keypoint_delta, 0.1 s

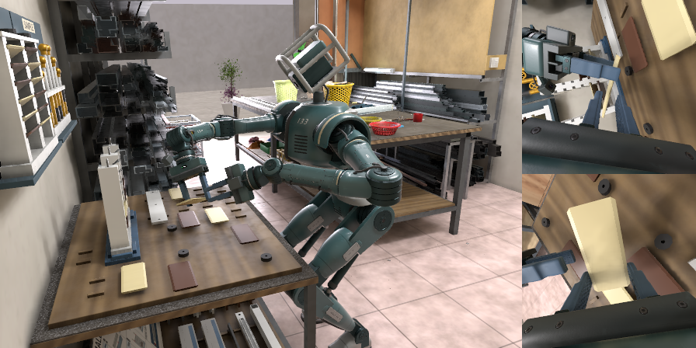R -210 423 1109, 29 87 -39, -92 37 14, 57. L -163 392 1066, -92 36 14, 28 88 -39, 22. Base. Camera 532, -1 30 95, 100 3 0

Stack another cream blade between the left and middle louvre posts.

R500500500489504502511495498 L491503501500502501500502501 B500500500
